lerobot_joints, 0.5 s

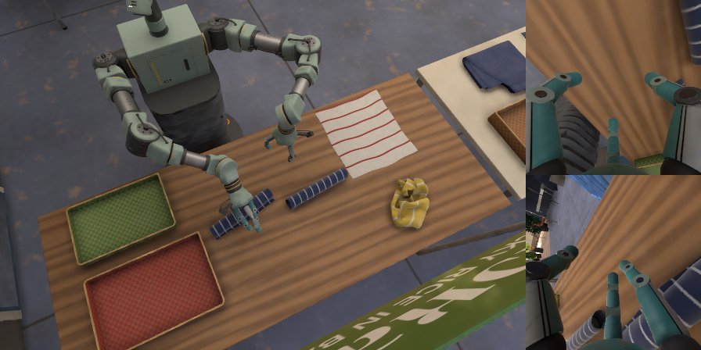R joints 99 -1 -123 67 61 -55 -74, 754 45 97, 82 8 -56, -55 -12 -82, 49, tips 0 -63 146, 12 12 155, -15 8 155. L joints 102 47 -97 95 -118 110 14, 523 281 120, 0 0 -100, 100 4 0, 100, tips 0 58 147, 50 -29 146, -50 -29 147. Torso joints 257. Base. Camera 993 -27 1203, -34 16 -93, 41 91 1
{"right_j1.pos": 99.1, "right_j2.pos": -1.2, "right_j3.pos": -122.9, "right_j4.pos": 66.8, "right_j5.pos": 61.5, "right_j6.pos": -55.0, "right_j7.pos": -73.9, "right_grip.pos": 34, "right_thumb_x.pos": 0.0, "right_thumb_y.pos": -63.0, "right_thumb_z.pos": 146.3, "right_index_x.pos": 12.3, "right_index_y.pos": 12.3, "right_index_z.pos": 155.2, "right_middle_x.pos": -14.8, "right_middle_y.pos": 7.7, "right_middle_z.pos": 155.3, "left_j1.pos": 101.6, "left_j2.pos": 46.9, "left_j3.pos": -97.3, "left_j4.pos": 94.6, "left_j5.pos": -117.8, "left_j6.pos": 109.9, "left_j7.pos": 13.9, "left_grip.pos": 70, "left_thumb_x.pos": 0.0, "left_thumb_y.pos": 57.9, "left_thumb_z.pos": 146.8, "left_index_x.pos": 50.2, "left_index_y.pos": -28.8, "left_index_z.pos": 146.4, "left_middle_x.pos": -50.1, "left_middle_y.pos": -29.2, "left_middle_z.pos": 146.8, "t1.pos": 256.7, "forward.pos": 0.0, "left.pos": 0.0, "turn_left.pos": 0.0}

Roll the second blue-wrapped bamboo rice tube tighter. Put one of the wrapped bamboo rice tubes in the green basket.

{"right_j1.pos": 103.8, "right_j2.pos": -2.6, "right_j3.pos": -118.6, "right_j4.pos": 61.5, "right_j5.pos": 93.0, "right_j6.pos": -64.2, "right_j7.pos": -96.0, "right_grip.pos": 35, "right_thumb_x.pos": 0.0, "right_thumb_y.pos": -63.2, "right_thumb_z.pos": 146.3, "right_index_x.pos": 12.7, "right_index_y.pos": 11.7, "right_index_z.pos": 155.2, "right_middle_x.pos": -15.5, "right_middle_y.pos": 7.6, "right_middle_z.pos": 155.1, "left_j1.pos": 101.6, "left_j2.pos": 46.9, "left_j3.pos": -97.3, "left_j4.pos": 94.6, "left_j5.pos": -117.8, "left_j6.pos": 109.9, "left_j7.pos": 13.9, "left_grip.pos": 71, "left_thumb_x.pos": 0.0, "left_thumb_y.pos": 58.1, "left_thumb_z.pos": 146.8, "left_index_x.pos": 50.4, "left_index_y.pos": -28.7, "left_index_z.pos": 146.8, "left_middle_x.pos": -50.6, "left_middle_y.pos": -29.5, "left_middle_z.pos": 146.7, "t1.pos": 256.7, "forward.pos": -0.2, "left.pos": 0.0, "turn_left.pos": 0.0}
